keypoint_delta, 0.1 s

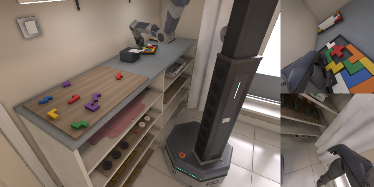R 714 702 1131, 0 100 -1, -22 1 97, 96, tips 15 -12 123, 21 106 124, 4 106 125, -13 107 122, -28 104 102. L -7 441 1343, 1 100 0, -23 0 -97, 13, tips 17 -27 107, 18 -67 108, 6 -44 74, -10 -40 66, -22 -39 58. Base. Camera 1327, -2 56 83, 100 4 0

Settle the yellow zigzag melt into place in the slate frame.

R500500500t500500500 L503500500501501504499501495t500500500i499499500m500500500r500500500l500500502 B500500500
